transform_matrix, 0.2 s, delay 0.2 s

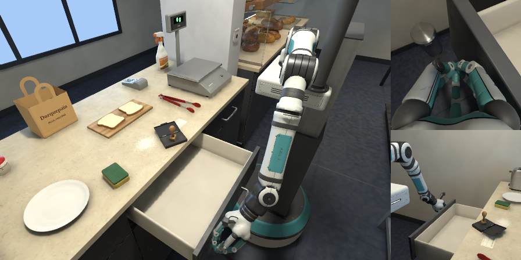R 42 750 60, 32 63 -70, 28 -78 -57, 6, tips 0 -11 147, 9 -4 147, 6 9 146, -7 10 147, -10 -3 146. Camera -74 1079 847, 42 -66 -62, -85 -53 0
matrix: 0.905 0.276 0.324 0.042 0.010 -0.775 0.632 0.750 0.425 -0.568 -0.704 0.060; gripper: 0.006; thumb: 0.000 -0.011 0.147; index: 0.009 -0.004 0.147; middle: 0.006 0.009 0.146; ring: -0.007 0.010 0.147; little: -0.010 -0.003 0.146

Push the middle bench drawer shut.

matrix: 0.866 0.174 0.469 0.149 -0.170 -0.779 0.603 0.750 0.471 -0.602 -0.645 0.061; gripper: 0.000; thumb: 0.000 -0.008 0.145; index: 0.004 -0.001 0.144; middle: 0.004 0.005 0.144; ring: -0.004 0.005 0.144; little: -0.005 -0.001 0.144
